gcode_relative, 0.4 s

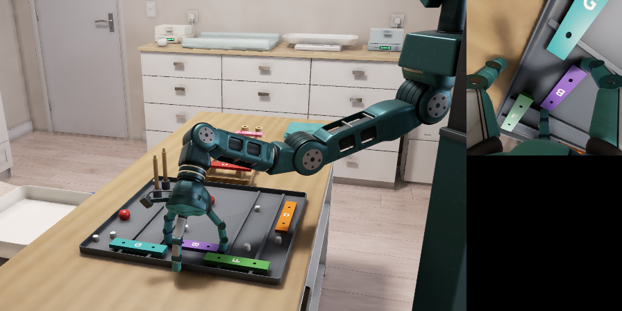R 127 637 802, -7 7 -100, 71 -69 -9, 134, tips 0 -76 152, 65 37 153, -65 37 153. Base. Camera -711 993 1366, 82 -46 -35, -49 -87 0

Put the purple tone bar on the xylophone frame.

G91 G1 X-0.5 Y-0.5 Z1.1 A0.0 B0.0 C0.0 S121.3
M100 (thumb) 0.0 7.0 0.0
M100 (index) -8.1 -5.3 0.1
M100 (middle) 5.2 -2.0 -0.1
